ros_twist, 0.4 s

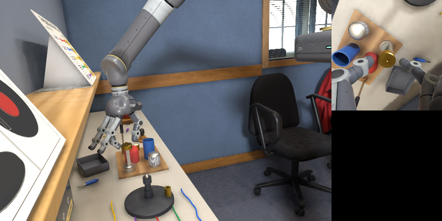R 723 -181 133, 0 1 -100, 71 70 0, 54, tips 0 -40 176, 30 124 157, 0 38 178, -30 123 159. Base. Camera 587 651 430, -2 -97 -23, -100 4 -8

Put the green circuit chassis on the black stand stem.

twist: {linear: {x: 0.001, y: 0.000, z: -0.037}, angular: {x: -0.01, y: -0.01, z: 0.00}}
gripper: {position: 0.055}
thumb: {thumb_x: 0.000, thumb_y: 0.000, thumb_z: 0.000}
index: {index_x: 0.000, index_y: 0.000, index_z: 0.000}
middle: {middle_x: 0.000, middle_y: 0.000, middle_z: 0.000}
ring: {ring_x: 0.000, ring_y: 0.000, ring_z: 0.000}
cmd_vel: {linear: {x: 0.000, y: 0.000}, angular: {z: 0.000}}
